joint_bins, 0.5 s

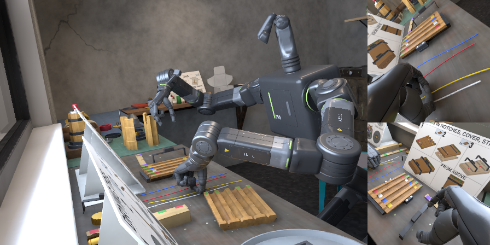R joints 75 59 -36 102 96 -82 20, 506 -244 152, -18 38 -91, 90 43 0, 35, tips 15 12 124, 15 81 125, 6 43 74, -10 40 66, -21 39 59. L joints 73 49 -55 92 98 -72 -41, 538 187 -2, 2 -5 -100, -26 96 -5, 0, tips 18 -39 106, 19 -50 108, 7 -44 70, -10 -40 62, -21 -40 56. Torso joints 170. Base. Camera 793 1083 390, -26 -95 -18, -95 28 -12

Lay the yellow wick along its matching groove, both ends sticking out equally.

128 128 128 128 128 128 128 93 128 128 128 128 128 128 128 128 128 128 128 128 128 128 128 145 125 133 137 126 117 145 0 128 128 128 128 128 128 128 128 125 128 127 126 128 128 126 128 128 128 128
